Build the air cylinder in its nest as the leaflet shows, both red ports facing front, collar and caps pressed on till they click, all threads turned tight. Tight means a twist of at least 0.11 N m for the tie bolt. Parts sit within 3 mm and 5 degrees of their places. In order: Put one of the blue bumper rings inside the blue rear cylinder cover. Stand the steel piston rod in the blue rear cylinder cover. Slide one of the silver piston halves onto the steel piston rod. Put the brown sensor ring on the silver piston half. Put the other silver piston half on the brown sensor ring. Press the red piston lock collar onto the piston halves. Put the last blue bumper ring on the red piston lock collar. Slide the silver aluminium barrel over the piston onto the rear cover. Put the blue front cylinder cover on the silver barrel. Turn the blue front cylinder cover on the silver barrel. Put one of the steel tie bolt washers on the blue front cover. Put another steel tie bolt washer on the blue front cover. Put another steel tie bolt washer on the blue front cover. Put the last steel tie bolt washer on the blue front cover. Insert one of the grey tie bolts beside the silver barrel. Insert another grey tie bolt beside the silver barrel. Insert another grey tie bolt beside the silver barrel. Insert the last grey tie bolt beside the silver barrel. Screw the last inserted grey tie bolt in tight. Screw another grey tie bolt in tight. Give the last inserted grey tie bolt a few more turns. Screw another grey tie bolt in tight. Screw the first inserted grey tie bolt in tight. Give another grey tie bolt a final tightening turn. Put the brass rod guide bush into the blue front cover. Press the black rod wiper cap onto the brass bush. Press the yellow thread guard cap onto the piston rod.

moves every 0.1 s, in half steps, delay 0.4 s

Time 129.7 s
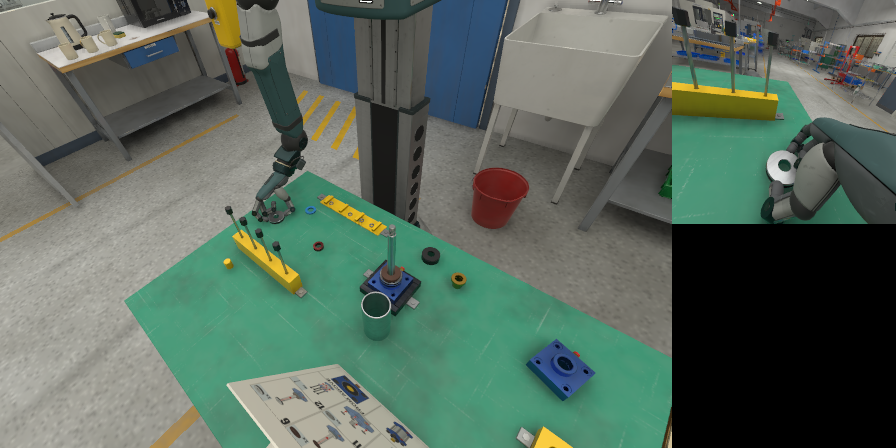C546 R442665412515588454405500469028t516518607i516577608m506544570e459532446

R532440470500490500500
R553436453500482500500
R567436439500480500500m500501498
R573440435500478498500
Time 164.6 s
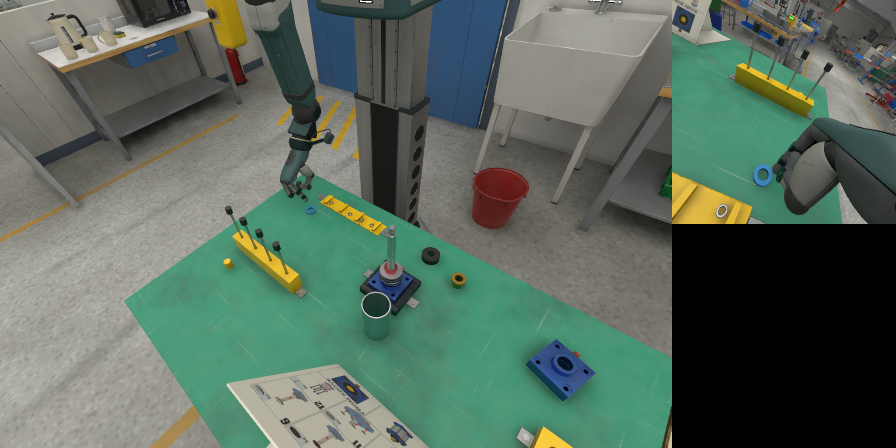C546 R464652420522597491423511437000t521544580i517548625m506543575e467511438

R502494490512472508500
R502496492510478506500
R500498494506486504500
R500498498502492502500
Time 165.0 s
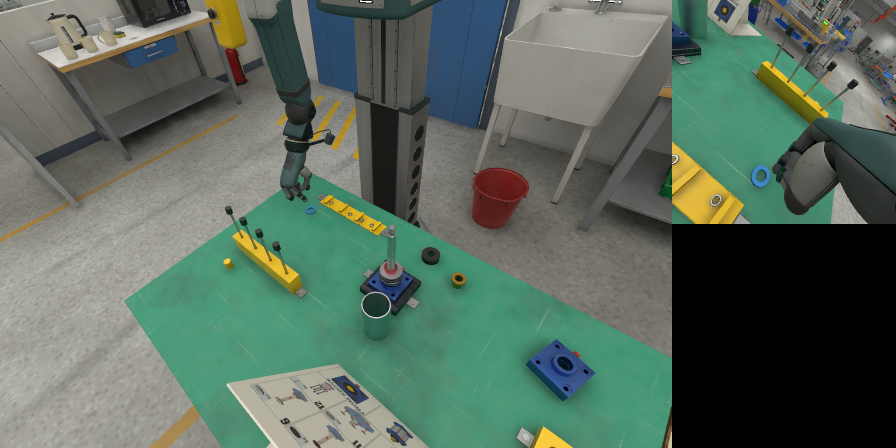C546 R464650418517598508438517423000t521544580i517548625m506543575e469506437

hold
hold
hold
R506518502
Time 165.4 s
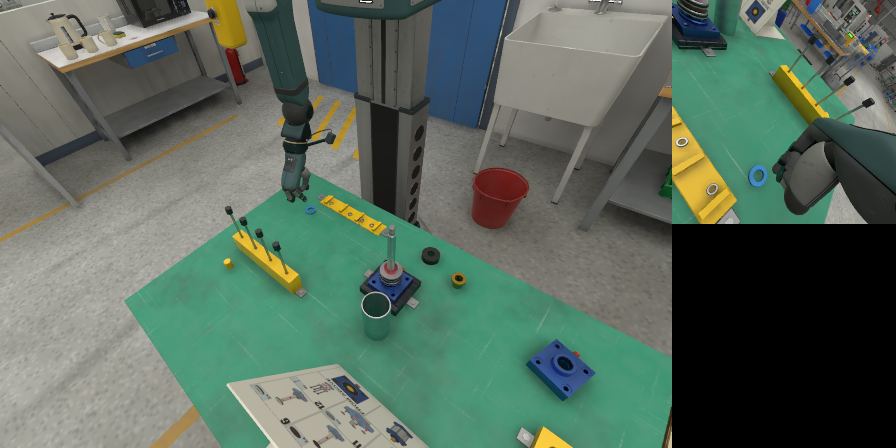C546 R464650417511598516450519416000t521544580i517548625m506543575e471504437

R510534504
R510542504500498500500
R510542504
R506532504
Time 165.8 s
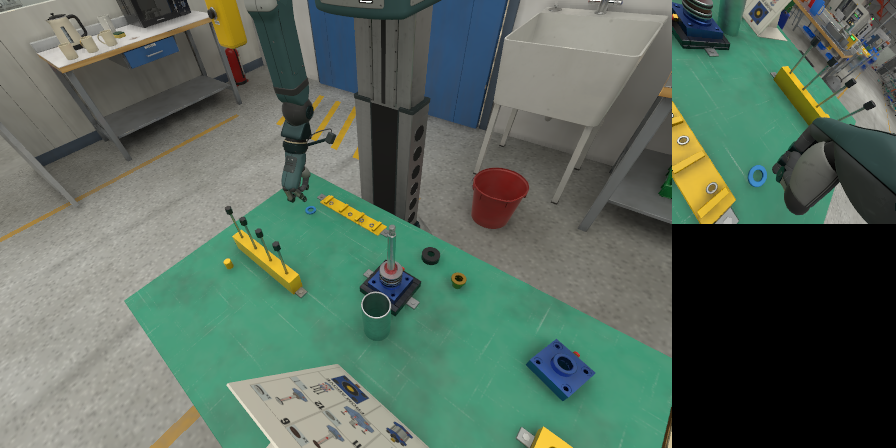C546 R464650417510598517452519415000t521544580i517548625m506543575e471504437

R502522502
hold
hold
hold
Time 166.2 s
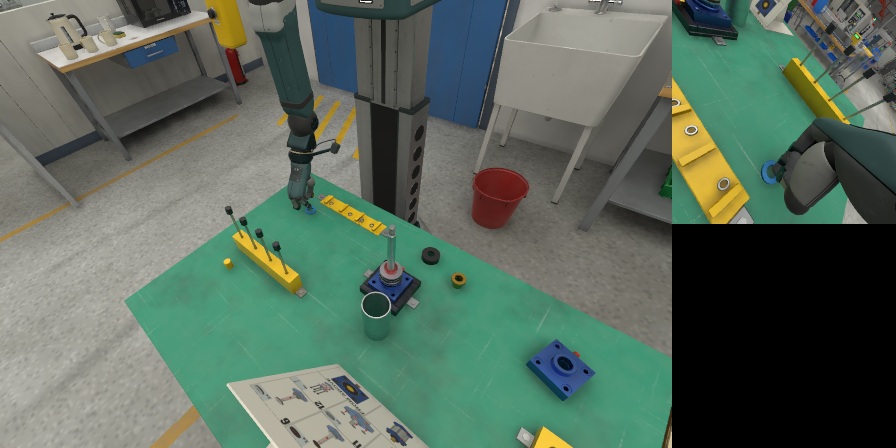C546 R466659418510598517453520414000t521544580i517548625m506543575e472512435

R488502486
R474502472502502500500
R468502470i499501500
R472500472500502500500i499502501
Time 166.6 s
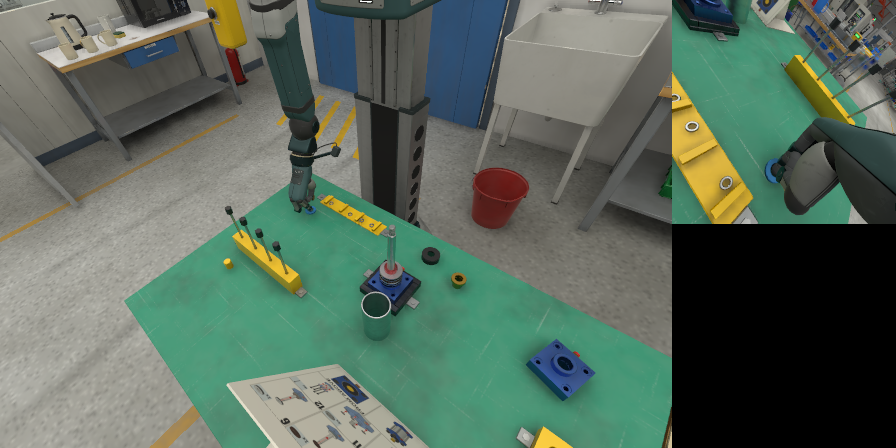C546 R466660418510598517453519414000t521544580i517548625m506543575e472515435

R484500484
Ri499503501
R498500500
Ri499503501
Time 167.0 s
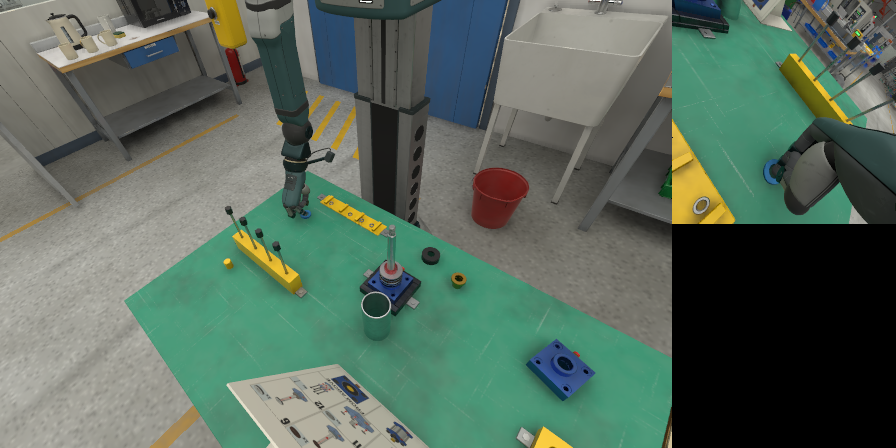C546 R462661413510598518452520415000t521544580i518545623m506543575e471516436

R498498500
R500488502i499504501
R500476504
R500460502i500501500
R498448500i500501500
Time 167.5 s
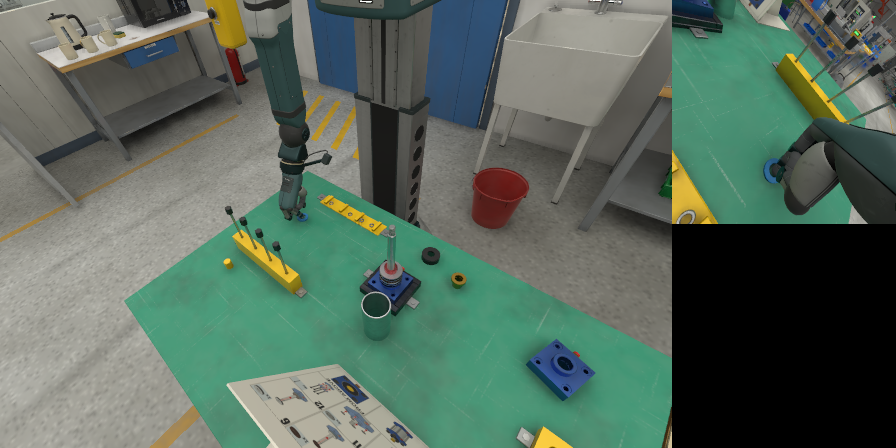C546 R460661411510598517451520415000t521544580i517546624m506543575e470516436

R498448498
R500460498i500502501
R500478500i500502501
hold
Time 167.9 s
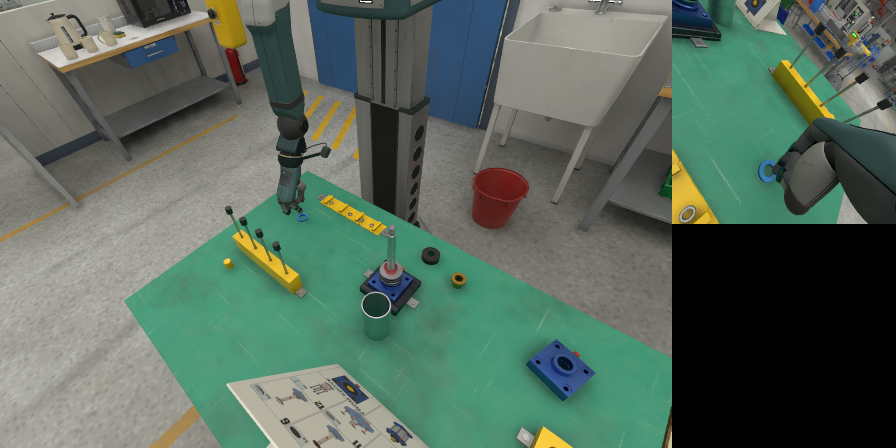C546 R460654411510598517451520415000t521544580i517547624m506543575e470511436

hold
hold
Rt500500502i499503501
Rt499498518i498517504
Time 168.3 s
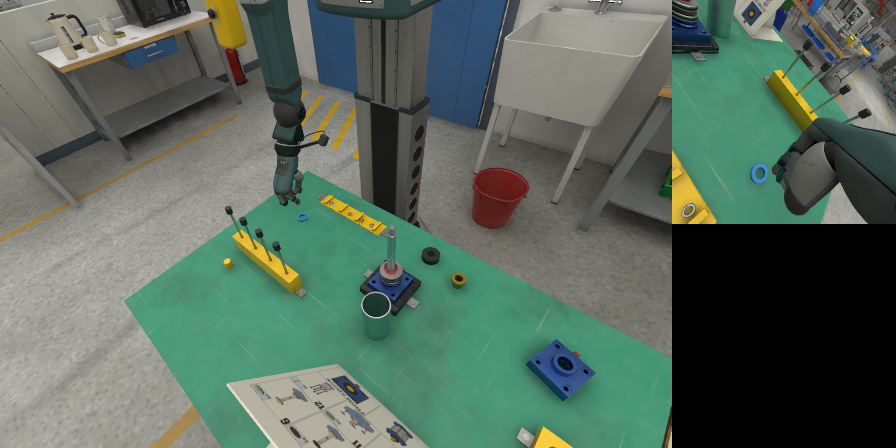C546 R460647411510598517451520415000t521544580i518547624m506543575e470502437

Rt497481538i497538503
Rt495458541i498549499
Rt496448526i500543496
hold
Rt499480499
Rt499492498
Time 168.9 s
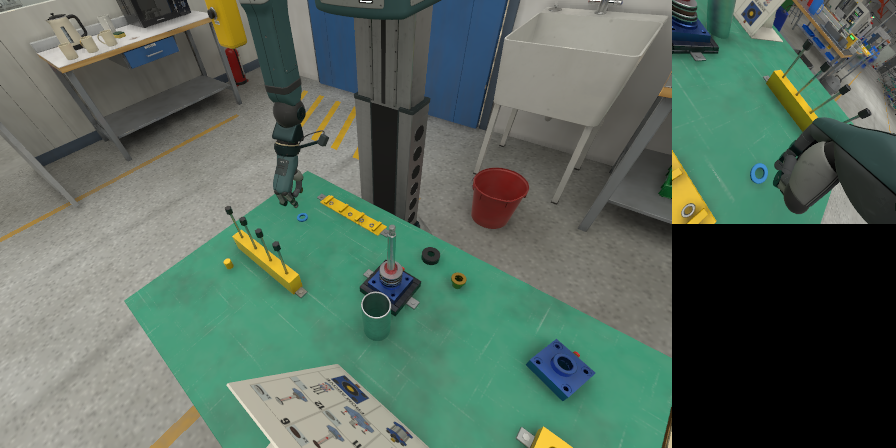C546 R460647411510598517451520415000t520542598i516563628m506543575e470502437

hold
R500500500500502500500t500506501i500494501
R500502502496508498500t500515500i499487501
R498504504494516496500t500515499
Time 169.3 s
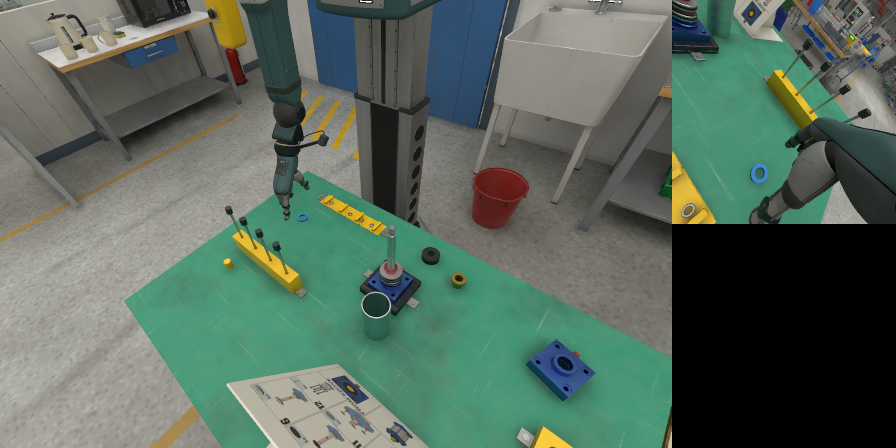C546 R460647411510598517451520415067t516492624i516603625m506543575e470502437

R498506506492522494500t500512495i500493499
R498508508488526494500t500510489i500493490
R498508510486530492500t500511484i500489484
R496510512484530492500t501510487i501489483
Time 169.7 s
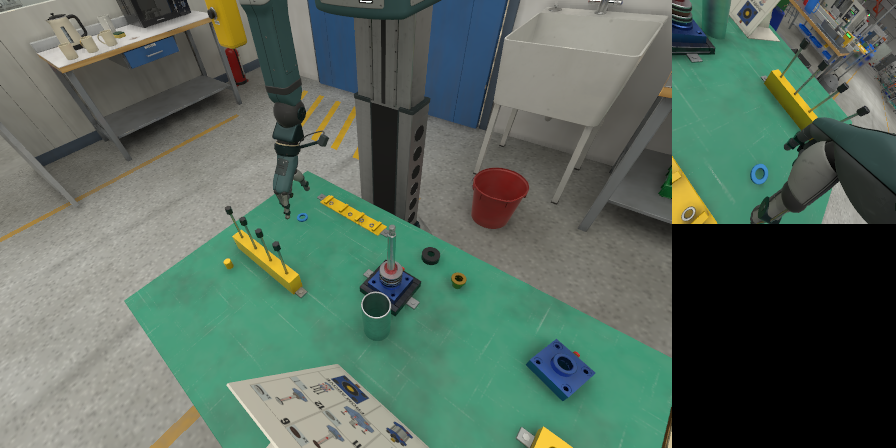C546 R460647411511598516449519416060t515495624i515597626m506543575e470502437

R496510512484530494500i501492489
R498510512482528494500i501497496
R498512512480528494500t500503499i500500499
R498514514480526496500t500505499i500499500m500500498
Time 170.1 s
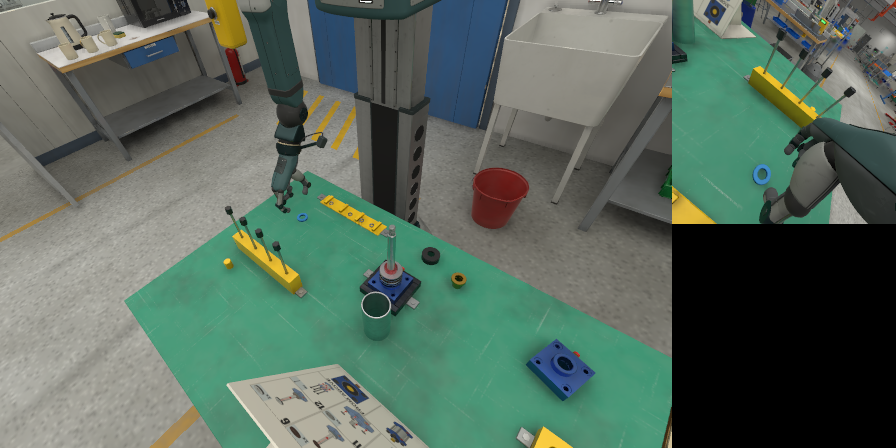C546 R460649412519598503433516427033t516513612i515580614m506543575e469505438

R498514516478526496500t500502500m500501500
R498514514476526496500i500498500m500500499
R498514514476522498500t500501499i500496499m500500497
R498514514476520500500t500499500i500499500m500500501
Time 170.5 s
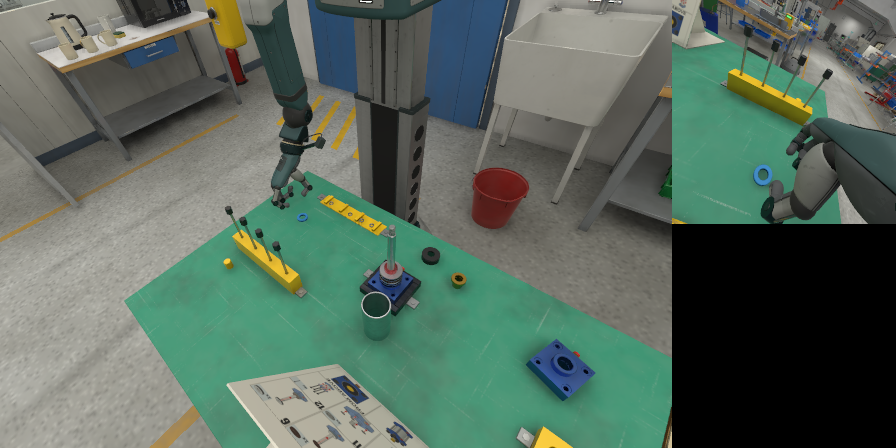C546 R459651414523596485420510441026t516519607i516576607m506543574e467509438

R498512512480516500500
R500510508486510500500m500500502
R500506504492506500500
hold
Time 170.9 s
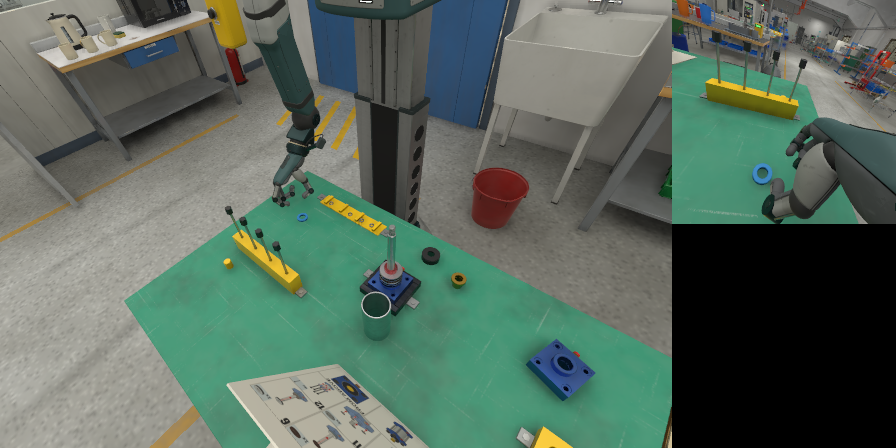C546 R459654416522592468411505454023t516521606i516574607m506544573e465518440

hold
R504516484500496500500
R510534468500492500500
R512540464500492500500
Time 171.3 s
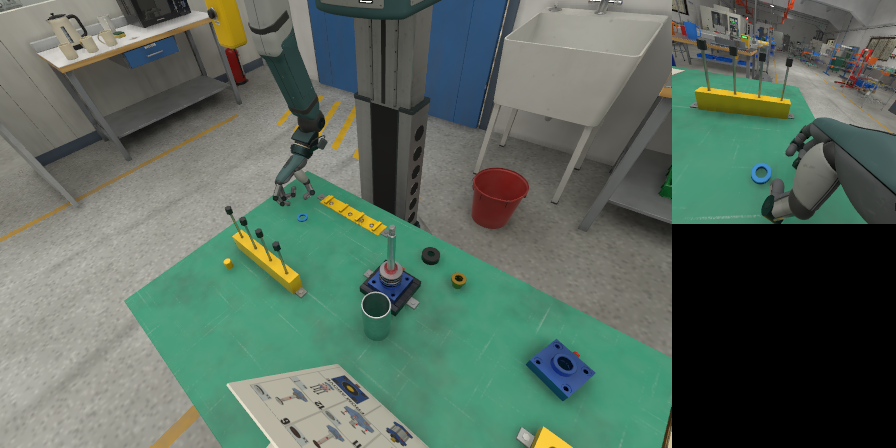C546 R459655417519588456408500461024t516520606i516574607m506544574e464524441

R510534470500494500500
R506520484500496500500
hold
hold
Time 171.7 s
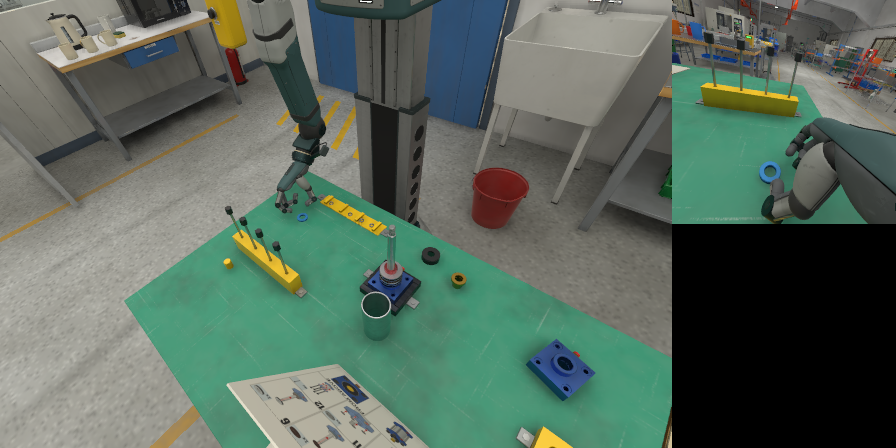C546 R460660413520588456409500458024t516520606i516574607m506544574e466527440

Rt501504500i501495500
hold
hold
Rt500503500i500495500
hold
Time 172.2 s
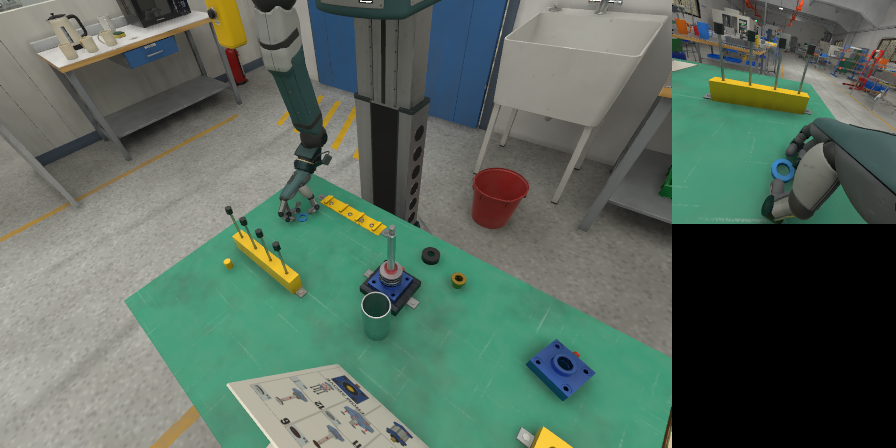C546 R461664410521588457410500456024t516520606i516574607m506544574e469532439

Rt500502500i500496501
Rt500499500i500499500
Rt500501499i500498499m500500499
Rt500502499i501497498m500500497
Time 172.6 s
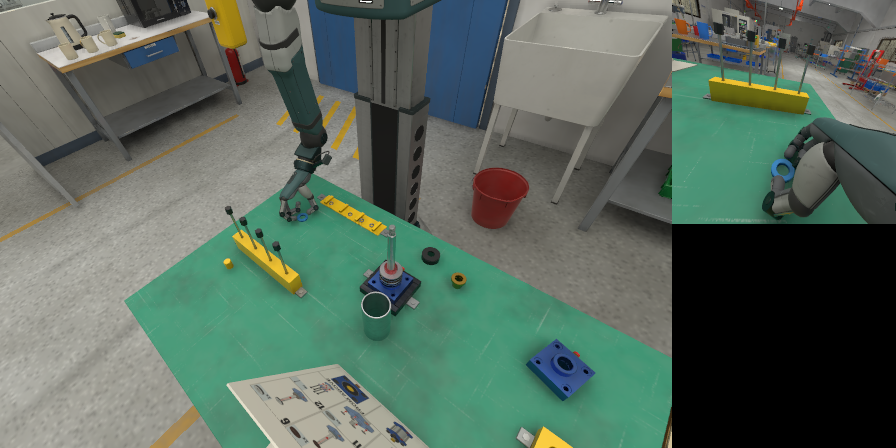C546 R461664410521588457410500456017t517524606i517568607m506544574e469532439

R500502500
Rt500503499i501496499m500500497
Rt500503499m500500497
Rm500500497
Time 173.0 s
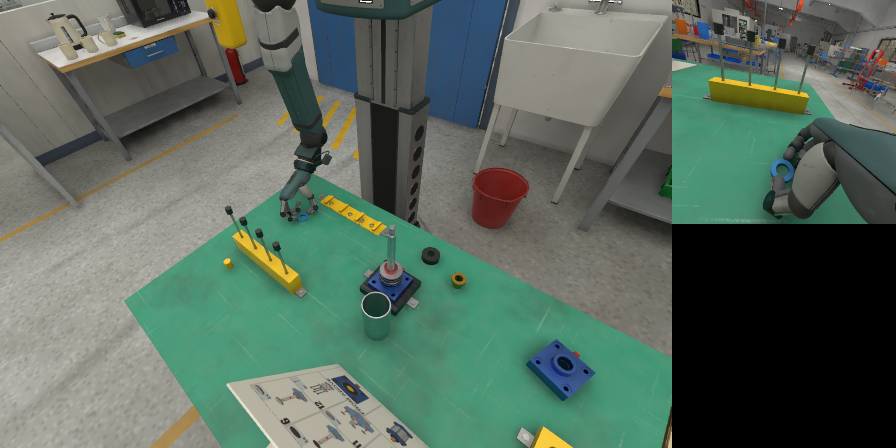C546 R461664410521588457410500456016t517524607i517566608m506543574e469532439

Rm500500497
hold
Ri500495498m500500497
hold
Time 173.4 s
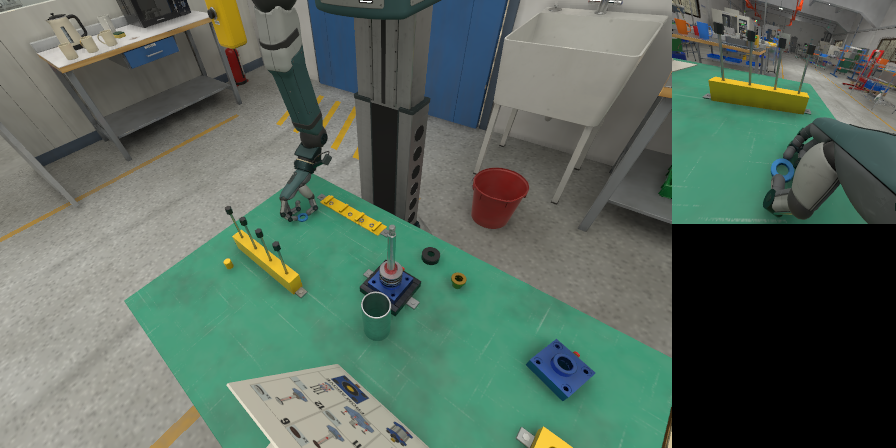C546 R461664410521588457410500456015t517525607i518567608m506544570e469532439

R500498500
R500494500m500501499
R500484498
R502468496500498500500
R508454492500496500500
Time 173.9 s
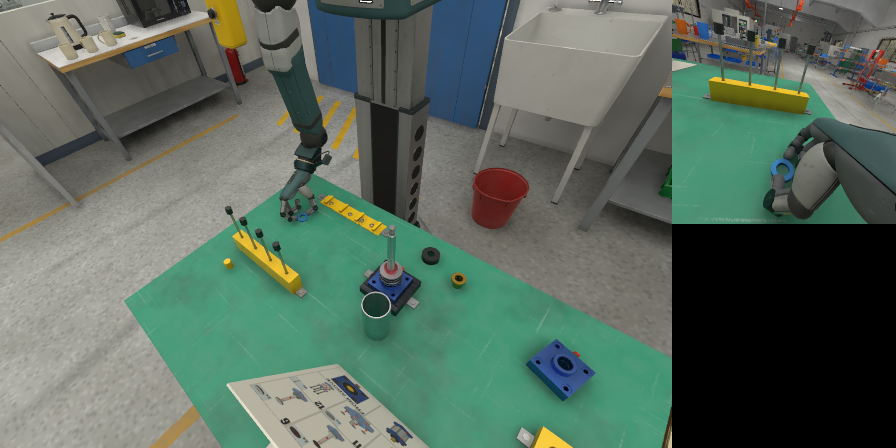C546 R461664410521588457410500456015t518525607i517567608m506544566e469532439

R522440474500490500500
R541430452500486500500
R553426439500482500500
R557428435500480500500
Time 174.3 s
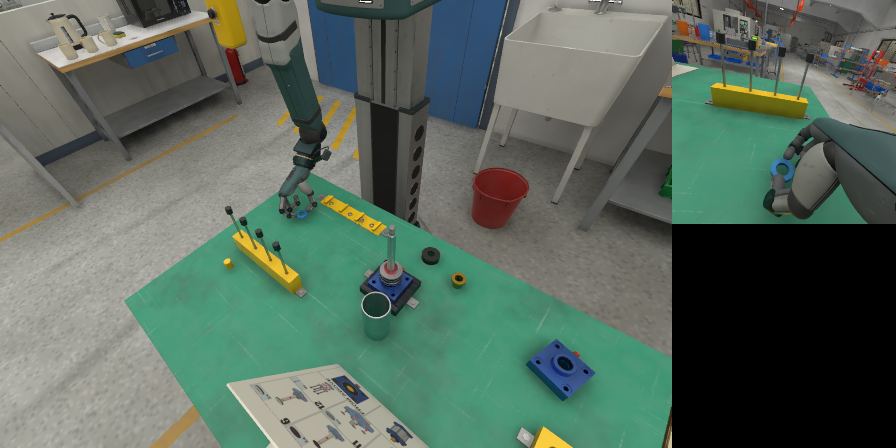C546 R462659410521588457410500456015t518525607i517567608m506545565e469528438

R559430433500480500500
R559430433500482500500
R559430431500482500500
R561430433500484500500
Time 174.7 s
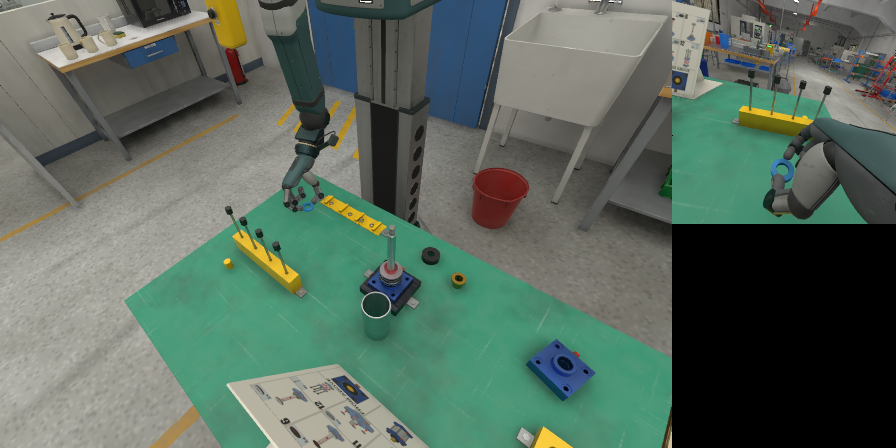C546 R469646402525588459415500448015t518525607i517567608m506545565e475513434

R561430433500484498500
R561432433500484500500
R561436431500484500500
R565438427500484500500
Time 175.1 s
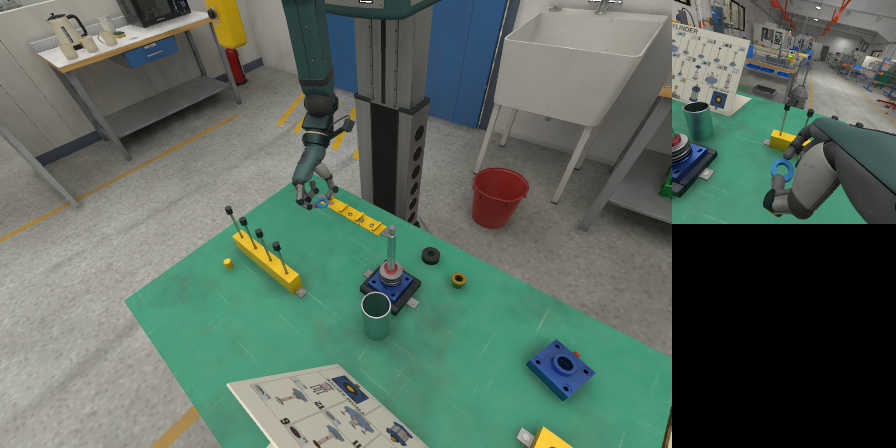C546 R483629386531588464424500435015t518525607i517567608m506545565e486498431

R567446425500484500500
R569456421500486500500
R571474421500486498500
R567490425498486500500
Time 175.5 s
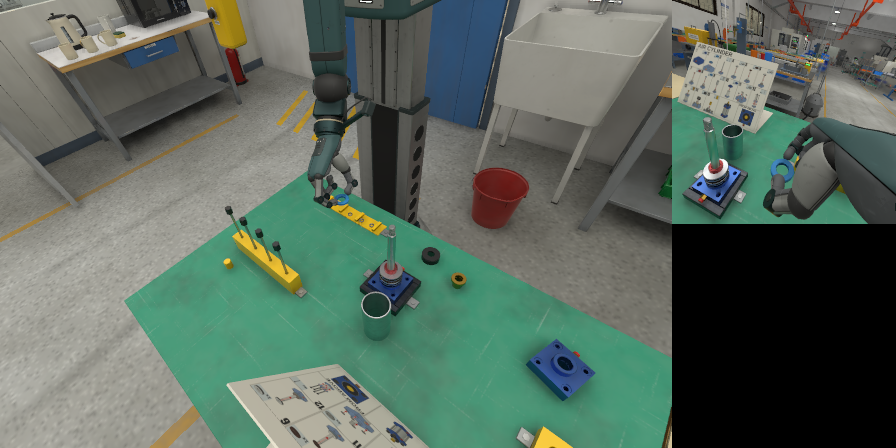C546 R496614371535588468432500426015t518525607i517567608m506545565e497485431

R555504439498490500500
R538512458500494500500
R518508478500496500500
R506504494
